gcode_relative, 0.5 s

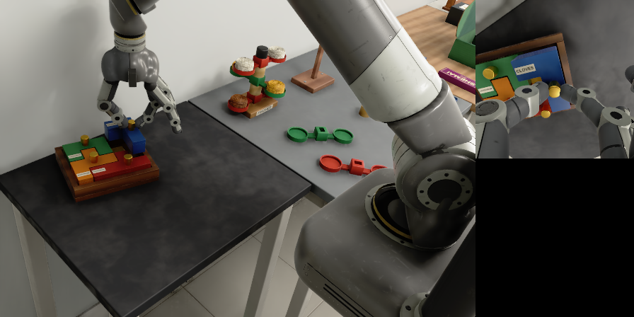R 646 115 113, 0 -2 -100, -51 -86 1, 11, tips 0 -19 175, 30 94 176, 0 15 177, -30 95 176. Camera -71 608 706, 50 -61 -61, -70 -70 13

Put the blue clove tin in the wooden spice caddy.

G91 G1 X-0.4 Y0.0 Z-10.7 A-0.4 B-0.4 C0.0 S0.0
